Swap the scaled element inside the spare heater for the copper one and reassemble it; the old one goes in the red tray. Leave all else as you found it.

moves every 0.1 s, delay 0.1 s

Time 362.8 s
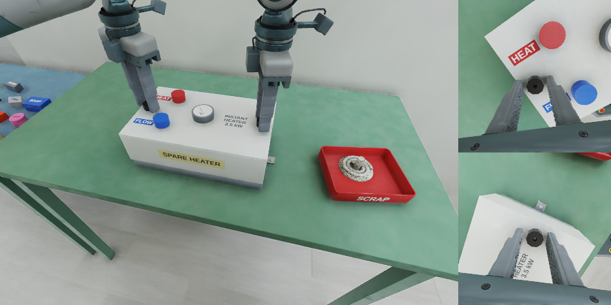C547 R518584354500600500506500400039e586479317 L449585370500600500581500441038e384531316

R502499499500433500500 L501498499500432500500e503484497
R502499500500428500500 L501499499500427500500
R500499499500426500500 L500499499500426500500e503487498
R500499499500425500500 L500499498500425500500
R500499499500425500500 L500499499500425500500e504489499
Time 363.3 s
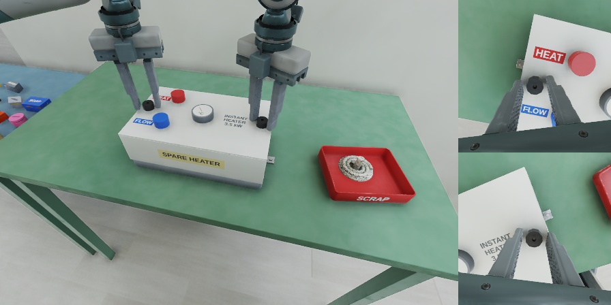C547 R518584353500600500580500441039e594490324 L449584370500600500597500525038e384524314

R500500499500425501500 L500499499500425500500
R500500499500427501500 L500499499500427500500
R500499499500429500500e507524512 L500498499500429500500
R500499499500430500500 L500499499500429500500
R500499499500428500500e503520510 L500499499500428500500
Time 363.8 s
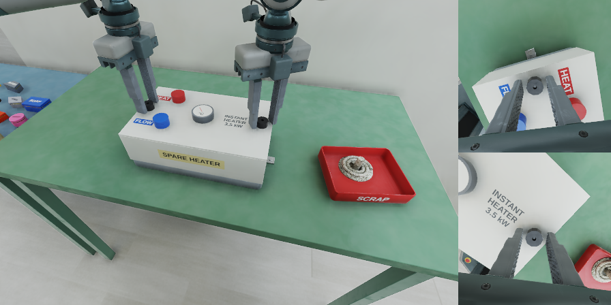C547 R518584353500600500591500541039e599502329 L449584370500600500527500596038e385519313

R500500499499427500500 L500499499500426500500
R500500499500426500500 L500498499500426500500e505488498
R500499499500425500500 L500499499500425500500
R500499499500425500500e501519508 L500499499500425500500e507485497
R500499499500425500500 L500499498500425500500
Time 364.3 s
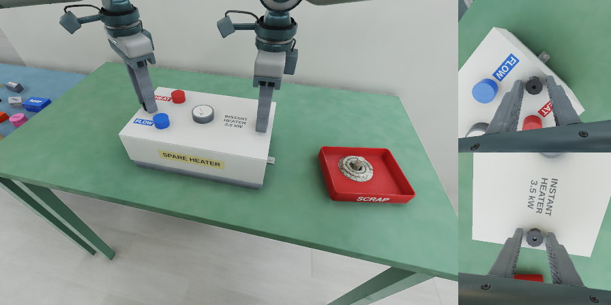C547 R518585353500600500511500599039e601510333 L449585370500600500430500571038e386515312

R500499499500425500500 L500499499500425500500e508484497
R500499499500426500500 L500499499500426500500
R500499499500428500500e499517507 L500499499500428500500e509484497
R500500499500429500500e499509504 L500499499500429500500
R500500499500429500500 L500499498500429500500
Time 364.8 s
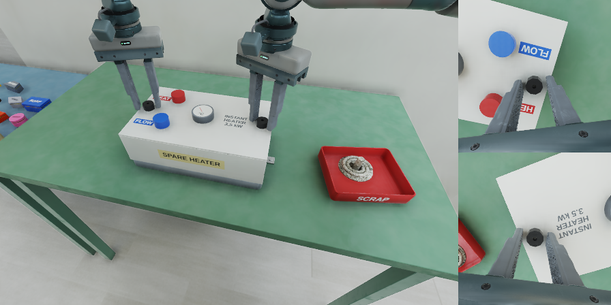C547 R519584353500600500418500558039e602517335 L449584370500600500404500474038e388508310

R500499499500427500500e498510504 L500499499500427500500e510483496
R500499499500426500500 L500499499500426500500
R500499499500425499500 L500499499500425500500e513481495
R500499499500425500500 L500498499501426500500
R500499499500425500500e498515506 L500498499501426500500e516479495
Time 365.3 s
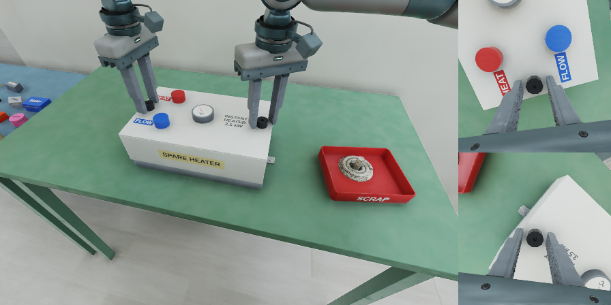C547 R519584353500600500409500459039e602522337 L449584370500600499474499403038e393500308

R500499499500440500500 L499499499500440500500
R500499499500463500500 L500499499500463500500
hold
hold
hold
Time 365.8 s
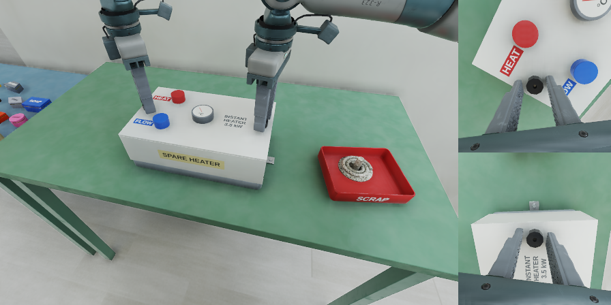C547 R519584353500600500461500408039e601526338 L449585370500600500546500411038e397494306

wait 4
R500500498
hold
hold
hold
R500499499501500500462 L500499499500499500462
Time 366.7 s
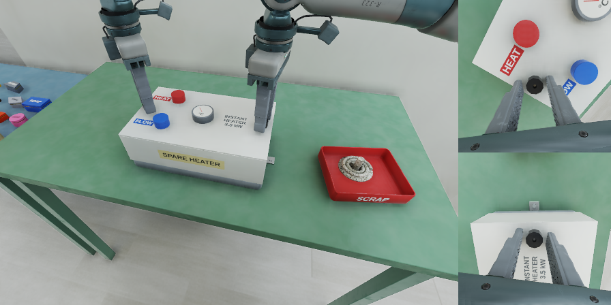C547 R519585353500600500461500408039e601526338 L449585370500600500546500411038e397494306

hold
hold
hold
R500499499500505500500 L499499499500506500500
R500499499500526500500 L499499499500527500500
R500499499500549500500e499490497 L499499499500549500500e491516506
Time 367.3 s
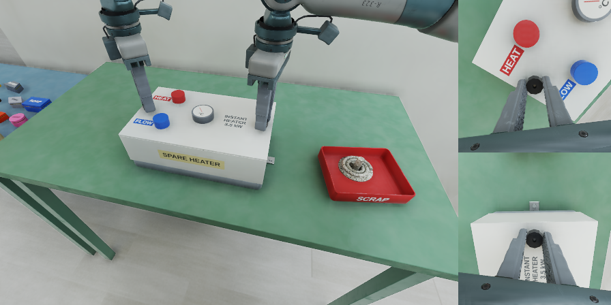C547 R519585353500600500460500408026e602526338 L449585370500600500546500411026e397494306

R500499499500566500500 L499499499500565500500
R500499499500573500500 L500499499500572500500
R500499499500575500500e499485496 L500499499500574500500e488523508
R501499499500575500500 L500499499500575500500
R501499500500575499500 L500499499500575500500e491520506
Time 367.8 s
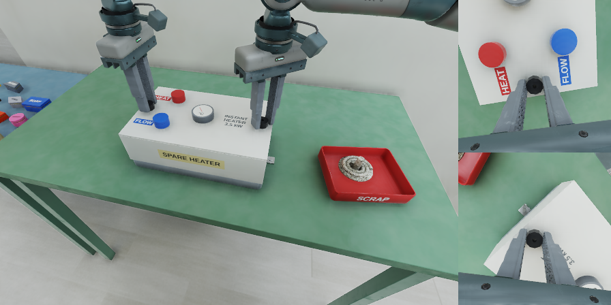C547 R519585353500600500405500468026e602521337 L449584370500600500464500407026e392501308

R501499500500575499500e498484495 L499499499500575500500
R501499500500576499500 L499499498500575500500
R502499500500576499500 L499499498500575500500e492520506
R502499499500576499500 L499499498500575500500
R502499499500576499500e497481493 L499499498500575500500e495518506
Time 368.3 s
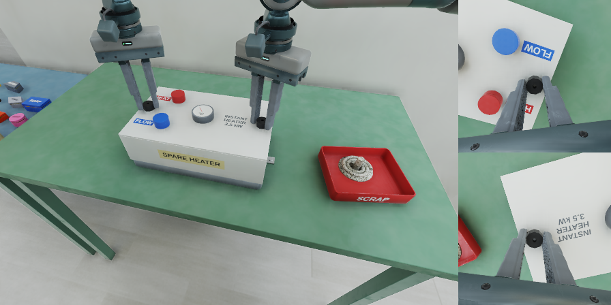C547 R518585353499600500426500568026e601515335 L449585370500600500401500487026e388509310

R503499499500576499500 L499499498500575500500
R503499499500576499500 L499499498500575500500e496517505
R503499498500576499500e495480492 L499499498500575500500
R503499498500576499500 L499499499500575500500
R503499498499575499500e493479492 L499499499500574500500e498516505
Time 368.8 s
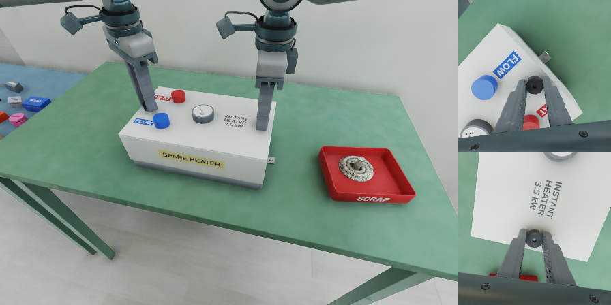C547 R518585353499600500524500597026e600507331 L449584370500600500441500581026e386515312

R503499497499575500500 L499499499500574500500
R502499497499575500500 L499499499500575500500e499514505
R502499497499576500500 L499499499500575500500
R502499497499576500500e488477490 L499499499500575501500
R502499497499576500500 L499499499500575501500
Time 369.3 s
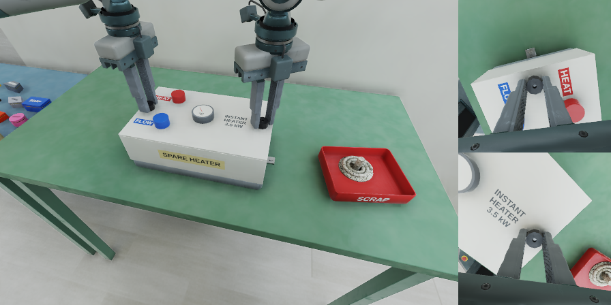C547 R518585354499600501597500526026e598498327 L449585370500600500542500591026e384521313

R501499497499576500500 L499499499500575501500e502512505
R501499497499576500500 L499499499500575501500
R501499497500575500500e481474486 L499499499500575500500e502510504
R501499497500575500500 L499499499500575500500
R501499497500574500500 L499499499500573500500
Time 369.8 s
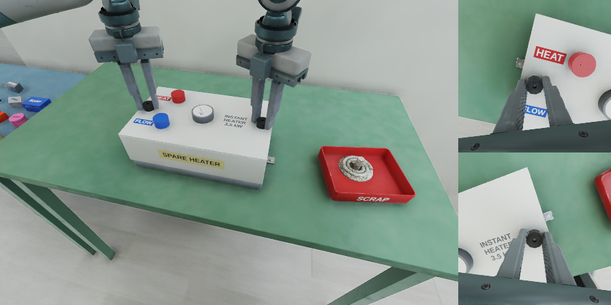C547 R518585354500600500568501427026e592487322 L449585370500600500600500506026e384527315

R501499497500557500500 L499499499500556500500e501509503
R500499498500534500500 L499499499500533500500
hold
hold
hold
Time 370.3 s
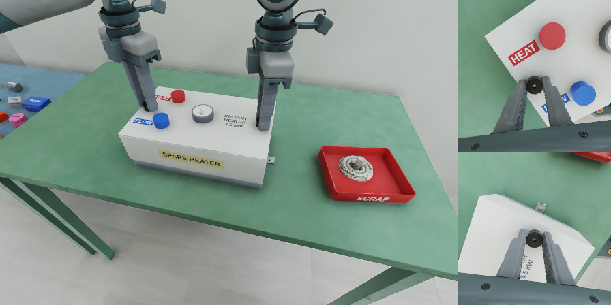C547 R519585353500600500505500400026e586479317 L449585370500600500580499440026e384529316

hold
R500499498500500500512 L499499499500499500512
hold
hold
hold
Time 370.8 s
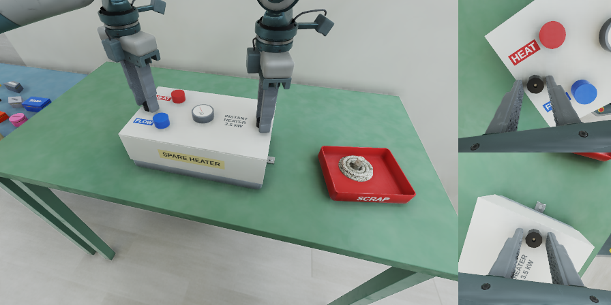C547 R519585353500600500504500400038e586479317 L448584370500600500580499440038e384529316

R500499499500491500500 L501500499500491500500e502494500
R500499499500469500500e513520514 L501499499500469500500
R500499499500447500500e521533521 L501499498501447500500e502486497
R500499500500433500500 L501499498500433501500
R501499500500427500500 L501499499500428501500
